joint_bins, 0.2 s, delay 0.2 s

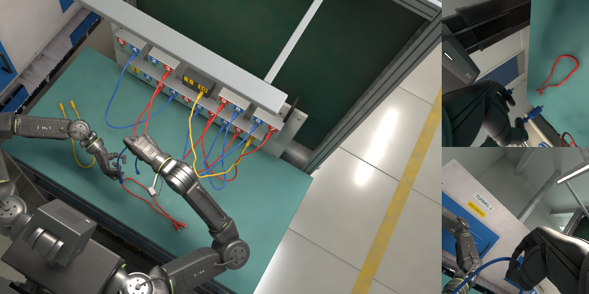R joints 74 38 -44 122 96 -43 4, 407 36 415, 11 72 -68, 15 67 73, 0, tips 15 30 91, 16 44 92, 6 38 53, -8 36 47, -18 35 43. L joints 79 62 -92 120 -38 45 14, 407 58 168, 44 -84 -32, 89 36 27, 14, tips 14 -21 90, 14 -58 92, 5 -37 62, -8 -34 55, -18 -33 50. Torso joints 658. Base. Camera 16 -312 1710, 38 8 -92, 49 -86 13

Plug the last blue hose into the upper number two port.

128 128 128 128 128 128 128 0 128 128 128 128 128 128 128 128 128 128 128 128 128 128 128 124 117 127 122 127 122 128 45 128 128 128 128 128 128 128 128 128 128 128 128 128 128 128 128 128 128 128
